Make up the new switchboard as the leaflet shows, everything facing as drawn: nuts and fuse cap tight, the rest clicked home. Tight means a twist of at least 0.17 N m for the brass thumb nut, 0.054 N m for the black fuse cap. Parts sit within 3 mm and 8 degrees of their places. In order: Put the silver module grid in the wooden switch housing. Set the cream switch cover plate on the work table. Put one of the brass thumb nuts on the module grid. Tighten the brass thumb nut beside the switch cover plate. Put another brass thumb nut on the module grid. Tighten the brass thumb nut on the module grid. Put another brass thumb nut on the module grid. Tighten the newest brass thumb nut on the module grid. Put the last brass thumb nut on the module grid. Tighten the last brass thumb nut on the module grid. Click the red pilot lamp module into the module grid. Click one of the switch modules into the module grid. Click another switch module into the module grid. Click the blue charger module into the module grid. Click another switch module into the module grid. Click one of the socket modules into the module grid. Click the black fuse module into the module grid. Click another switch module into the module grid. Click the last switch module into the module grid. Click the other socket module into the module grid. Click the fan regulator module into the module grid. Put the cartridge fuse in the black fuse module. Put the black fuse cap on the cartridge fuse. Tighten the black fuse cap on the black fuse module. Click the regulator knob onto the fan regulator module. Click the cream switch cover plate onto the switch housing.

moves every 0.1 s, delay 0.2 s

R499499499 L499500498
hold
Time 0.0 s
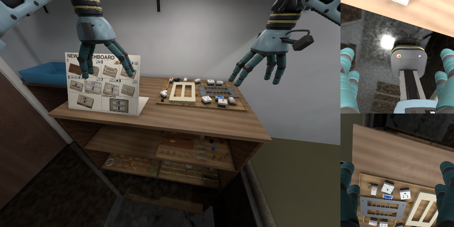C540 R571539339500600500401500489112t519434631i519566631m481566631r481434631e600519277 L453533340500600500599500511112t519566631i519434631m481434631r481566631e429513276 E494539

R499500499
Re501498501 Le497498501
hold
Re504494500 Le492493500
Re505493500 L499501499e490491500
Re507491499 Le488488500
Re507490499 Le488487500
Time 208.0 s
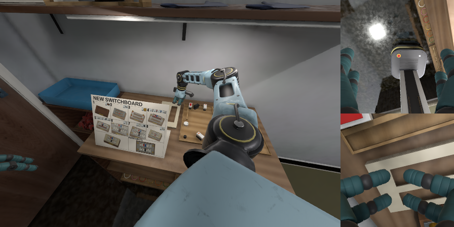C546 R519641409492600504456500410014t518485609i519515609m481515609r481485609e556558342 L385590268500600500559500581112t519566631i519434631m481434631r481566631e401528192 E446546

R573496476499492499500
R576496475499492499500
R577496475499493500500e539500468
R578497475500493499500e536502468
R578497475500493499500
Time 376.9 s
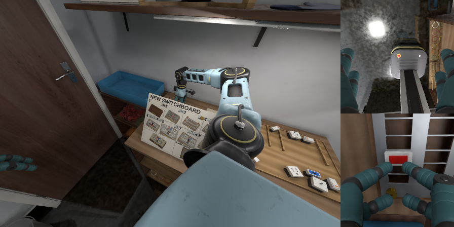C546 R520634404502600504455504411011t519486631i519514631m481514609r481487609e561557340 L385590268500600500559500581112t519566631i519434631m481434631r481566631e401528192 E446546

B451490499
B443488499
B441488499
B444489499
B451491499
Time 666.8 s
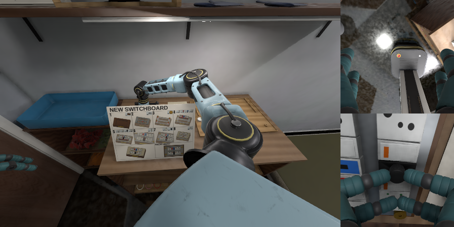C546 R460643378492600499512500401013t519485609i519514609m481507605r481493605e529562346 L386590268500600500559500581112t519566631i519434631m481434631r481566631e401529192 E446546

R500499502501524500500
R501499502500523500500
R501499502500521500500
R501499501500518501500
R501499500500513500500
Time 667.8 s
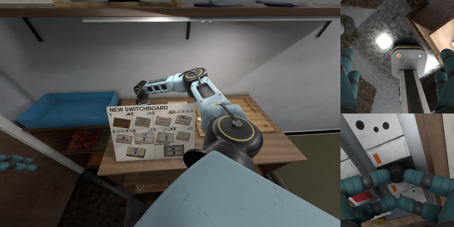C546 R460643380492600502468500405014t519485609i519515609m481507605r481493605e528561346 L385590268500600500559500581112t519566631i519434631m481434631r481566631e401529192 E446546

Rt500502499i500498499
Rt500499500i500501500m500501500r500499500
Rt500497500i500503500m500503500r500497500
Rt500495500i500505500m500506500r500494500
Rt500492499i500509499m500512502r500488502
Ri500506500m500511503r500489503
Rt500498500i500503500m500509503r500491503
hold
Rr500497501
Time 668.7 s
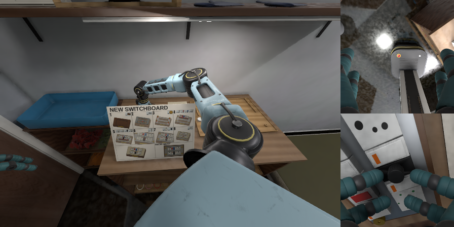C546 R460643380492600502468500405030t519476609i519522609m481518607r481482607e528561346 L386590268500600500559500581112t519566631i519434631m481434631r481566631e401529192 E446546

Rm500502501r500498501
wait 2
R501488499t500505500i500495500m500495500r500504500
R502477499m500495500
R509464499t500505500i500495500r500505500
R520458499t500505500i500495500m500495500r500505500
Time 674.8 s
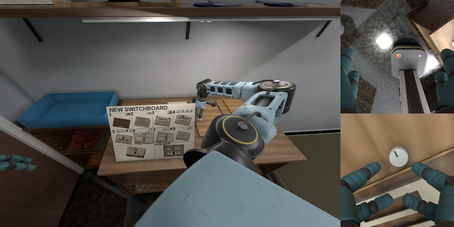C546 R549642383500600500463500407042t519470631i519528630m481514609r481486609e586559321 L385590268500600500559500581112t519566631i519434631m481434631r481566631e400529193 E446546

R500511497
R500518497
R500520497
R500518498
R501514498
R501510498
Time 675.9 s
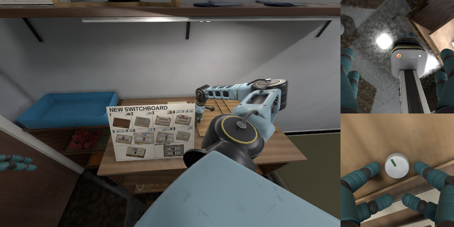C546 R549651382500600500463500407043t519470631i519530631m481514609r481486609e583559324 L385590268500600500559500581112t519566631i519434631m481434631r481566631e400529193 E446546

Rt500504500i500496500
Rt500509500i500491500
Ri500492500
hold
Ri500497500
Rt500504500i500495500
Rt500505500i500493499
Rt500506500i500491499
Rt500506499i500489497
Rt500507498i500488496
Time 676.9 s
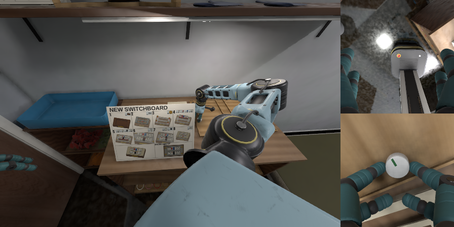C546 R549651382500600500463500407028t519478632i519523632m481514609r481486609e583559324 L385590268500600500559500581112t519566631i519434631m481434631r481566631e400529193 E446546

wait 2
R500491499
R500482499
R500475499
R500475498e508502490
R500481498e505501494
R500489499e502503497
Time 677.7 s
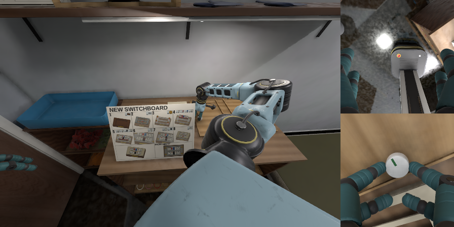C546 R549646382500600500463500407027t519478632i519522631m481514609r481486609e584558322 L385590268500600500559500581112t519566631i519434631m481434631r481566631e400529192 E446546

Re500501500
hold
hold
hold
R500489498
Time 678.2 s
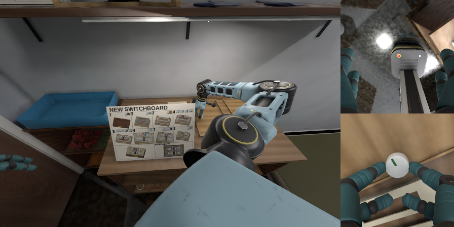C546 R549642382500600500463500407027t519478632i519522631m481514609r481486609e586559321 L385589268500600500559500581112t519566631i519434631m481434631r481566631e400529193 E446546

R498479498500499501500
R488466498500496501500
R475461497500490500500
R455466495500482500500
R437476493500475500500
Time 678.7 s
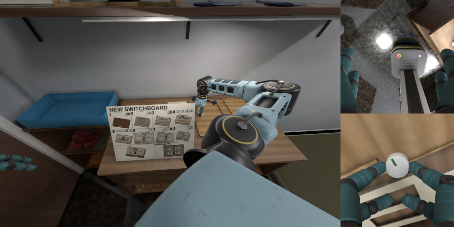C546 R547636382500600500465500406027t519478632i519522631m481514609r481486609e587558319 L385589268500600500559500581112t519566631i519434631m481434631r481566631e400529193 E446546

R425487492500469500500
R420493491500467500500
R419495491500466500500
R419496490500466500500
R419496490500466501500
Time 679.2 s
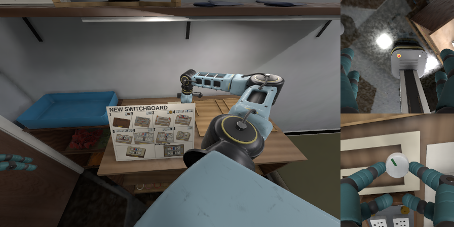C546 R522628380500600500501500400027t519478632i519522631m481514609r481486609e579557328 L385589268500600500559500581112t519566631i519434631m481434631r481566631e400529193 E446546

R420496490500467501500
R420496491500467501500e441495528
R421496491501467501500e436495524
R421496492501466501500e433494520
R422496492501466501500e431496513
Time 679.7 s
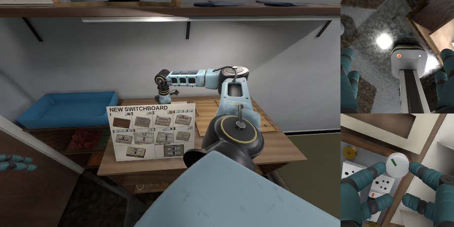C546 R490627377500600500545499411027t519478632i519522631m481514609r481486609e559556341 L385590268500600500559500581112t519566631i519434631m481434631r481566631e400529192 E446546

R423495492501466501500
R425496492501467501500
R433500493501471501500
R444506494501476501500
R463514496501484501500
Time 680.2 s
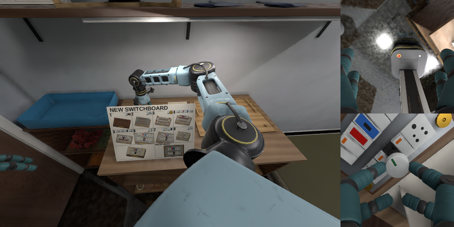C546 R460626374500600500580500441027t519478632i519522631m481514609r481486609e533555347 L385590268500600500559500581112t519566631i519434631m481434631r481566631e401529192 E446546

R481518498
R494515500
hold
R501503500
hold
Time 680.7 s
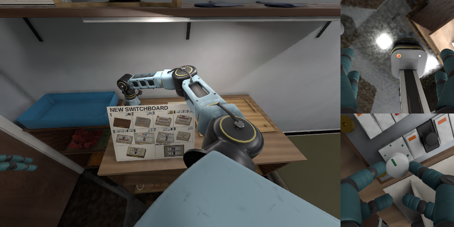C546 R448632374500600500590500456027t519478632i519522631m481514609r481486609e517558345 L386590268500600500559500581112t519566631i519434631m481434631r481566631e401529192 E446546

hold
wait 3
R502499499
hold
hold
hold
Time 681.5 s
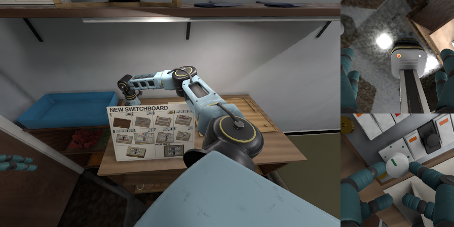C546 R448632374499600501590501456027t519478632i519522631m481514609r481486609e517558345 L386590268500600500559500581112t519566631i519434631m481434631r481566631e401529192 E446546

R500503500
R500506500500499500500
R500508500
R500507500
R500505499
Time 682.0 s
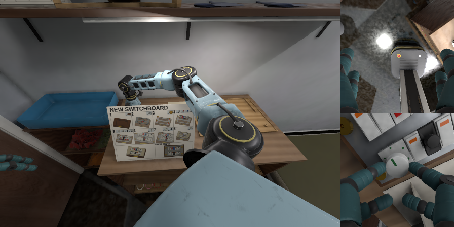C546 R448633374499600500590501456027t519478632i519522631m481514609r481486609e517559345 L386590268500600500559500581112t519566631i519434631m481434631r481566631e401529192 E446546

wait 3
R501499499
hold
R501500499
R501502499
R501503499500501501500
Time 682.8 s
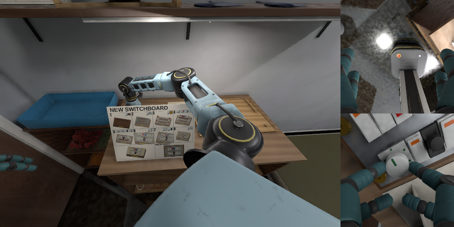C546 R448635374499600500590501457027t519478632i519522631m481514609r481486609e516560345 L386590268500600500559500581112t519566631i519434631m481434631r481566631e401529192 E446546

R501504499
R501505499
R500505499500500500500
R500504499
hold
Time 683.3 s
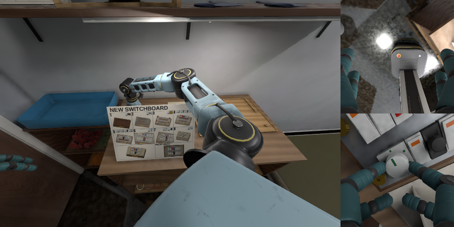C546 R448637374499600500590501456027t519478632i519522631m481514609r481486609e517560345 L386590268500600500559500581112t519566631i519434631m481434631r481566631e401529192 E446546

hold
hold
Rt500490500i500507500
Rt500484499i500510500
Rt500484499i500510500
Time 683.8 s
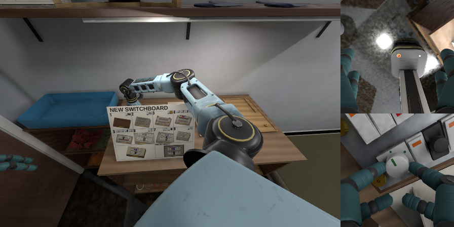C546 R448638374499600500590501456028t519478632i519522631m481514609r481486609e516561344 L386590268500600500559500581112t519566631i519434631m481434631r481566631e401529192 E446546

Rt500492499
Rt500503500i500501500
Rt500508500i500498500
Ri500497500
hold
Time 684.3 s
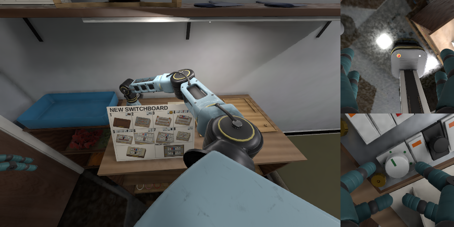C546 R448638374499600500590501456050t519465631i519531631m481514609r481486609e516561344 L386590268500600500559500581112t519566631i519434631m481434631r481566631e401529192 E446546

Rt500502500
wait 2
R501495499
R501491499
R501487499500500499500
R501487499
R500490498
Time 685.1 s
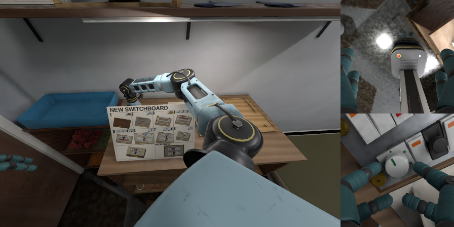C546 R448637374499600500590501456041t519471631i519529631m481514609r481486609e516561344 L386590268500600500559500581112t519566631i519434631m481434631r481566631e401529192 E446546

hold
hold
hold
R501499499
hold
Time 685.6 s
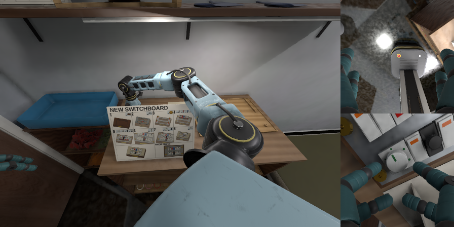C546 R448634374500600500590500456041t519471631i519529631m481514609r481486609e516559345 L386590268500600500559500581112t519566631i519434631m481434631r481566631e401529192 E446546

Rt500514501i500492501
hold
Rt500515500i500492501
Rt500509499i500491500
Rt500505499i500490499
Ri500491499
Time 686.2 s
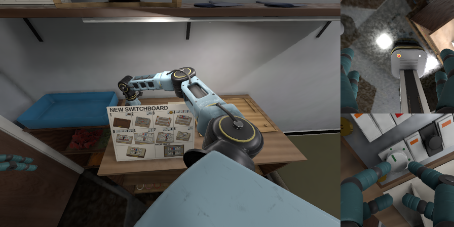C546 R448634374500600500590500456019t519486632i519521632m481514609r481486609e516559345 L386590268500600500559500581112t519566631i519434631m481434631r481566631e401529192 E446546

hold
hold
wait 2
R501502499
R501505499
R501507499
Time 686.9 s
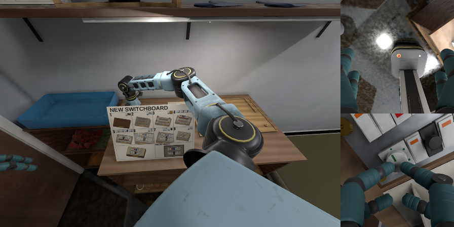C546 R448634374500600500590500456006t519489631i519511631m481514609r481486609e516559345 L386590268500600500559500581112t519566631i519434631m481434631r481566631e401529192 E446546

R500506499
R500504499i500499500
R500504499
Rt500499500
Ri500498500
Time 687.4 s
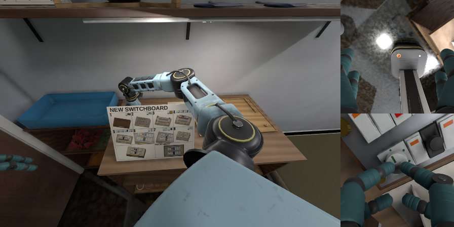C546 R448636375500600500590500456006t519489631i519511631m481514609r481486609e516560345 L385590268500600500559500581112t519566631i519434631m481434631r481566631e400529193 E446546

hold
Rt500499501
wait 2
R503493500t500485494i500517492m500511500r500489500
R509484501499498500500t500482482i500518482
R526480506499494500500
R547482510499490500500t500494486i500507486r500495500
R568489515500486500500t500501492i500500491
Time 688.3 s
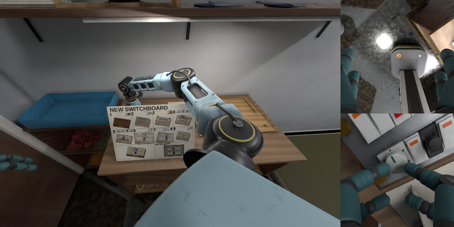C546 R448634375500600500590500456025t519479626i519520626m481520610r481480609e517559345 L385590268500600500559500581112t519566631i519434631m481434631r481566631e401529192 E446546

R580495518500484500500t500502499i500496499m500493496r500507496
R586498521500482500500t500501498i500499498m500501500r500499500
R588499521499482500500t500502499i500497499m500497499r500503499
R589499521499481499500t500507495i500490494m500493497r500507497
R589500521499481499500t500500499i500500499m500501501r500499501
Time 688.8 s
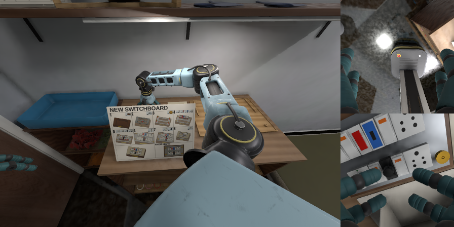C546 R472630381500600501596501473034t519474612i519525612m481521608r481479608e539557346 L385590268500600500559500581112t519566631i519434631m481434631r481566631e400529192 E446546

R588504521500482499500i500502499m500504502r500496502
R584511520500483499500
R567526516500487499500
R546539511500490499500
R524542505
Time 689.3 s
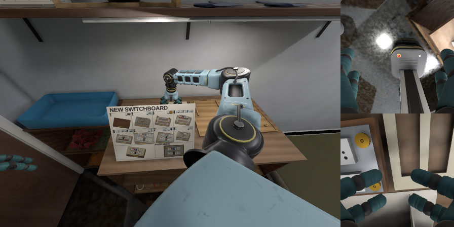C546 R506631389499600500600501498032t519475609i519524610m481523609r481477609e562557340 L385590268500600500559500581112t519566631i519434631m481434631r481566631e400529192 E446546

R511537501
R503523499
hold
hold
hold
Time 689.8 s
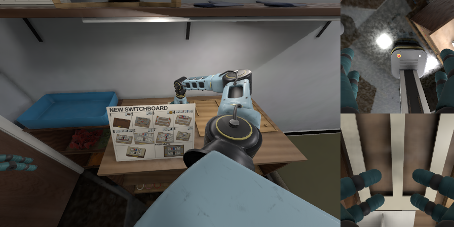C546 R518646392500600499600500507034t519475610i519525610m481525610r481475610e563558339 L385590268500600500559500581112t519566631i519434631m481434631r481566631e400529192 E446546

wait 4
R499499498
hold
hold
R500499499
hold
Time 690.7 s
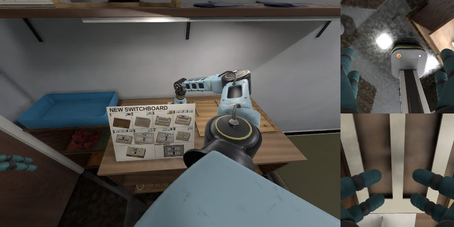C546 R518647392500600500600500506034t519475610i519525610m481525610r481475610e563559339 L385590268500600500559500581112t519566631i519434631m481434631r481566631e400529192 E446546

hold
R501509498
R502519497
R502524497
R502522498
R501517498
R501512499501500501500
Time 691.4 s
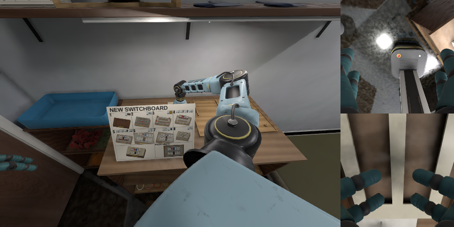C546 R518651392500600500600500507034t519475610i519525610m481525610r481475610e561560340 L385590268500600500559500581112t519566631i519434631m481434631r481566631e400529192 E446546

hold
hold
hold
hold
Rt500504499i500496499m500496499r500504499
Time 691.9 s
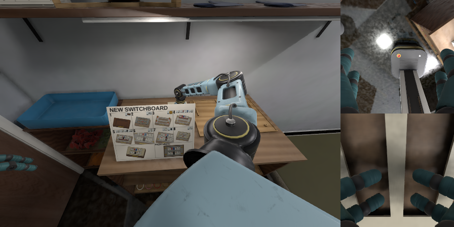C546 R518656392500600500600500507034t519475610i519525610m481525610r481475610e560561341 L385590268500600500559500581112t519566631i519434631m481434631r481566631e400529192 E446546

hold
Rt500504499i500496499m500496499r500504499
Rt500505500i500495500m500495500r500505500
Rt500505500i500495500m500495500r500505500
Rt500505500i500495500m500495500r500505500
Rt500505500i500495500m500495500r500505500
